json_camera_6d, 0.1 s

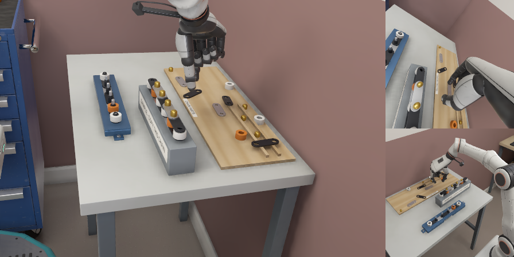R 2 -128 1039, 3 87 49, 17 -49 86, 21, tips 21 37 176, 22 97 178, 9 61 105, -14 57 94, -31 56 84. Base. Camera 1392, 8 -86 -51
{"arm": {"position": [0.002, -0.128, 1.039], "rotation": [-0.985, -0.055, 0.165, 0.171, -0.486, 0.857], "gripper": 0.021, "thumb": [0.021, 0.037, 0.176], "index": [0.022, 0.097, 0.178], "middle": [0.009, 0.061, 0.105], "ring": [-0.014, 0.057, 0.094], "little": [-0.031, 0.056, 0.084]}, "base": [0.000, 0.000, 0.000]}

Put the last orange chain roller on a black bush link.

{"arm": {"position": [0.051, -0.084, 1.025], "rotation": [-0.990, -0.018, 0.137, 0.128, -0.491, 0.862], "gripper": 0.021, "thumb": [0.021, 0.037, 0.176], "index": [0.022, 0.097, 0.178], "middle": [0.009, 0.062, 0.105], "ring": [-0.014, 0.057, 0.094], "little": [-0.030, 0.056, 0.084]}, "base": [0.000, 0.000, 0.000]}
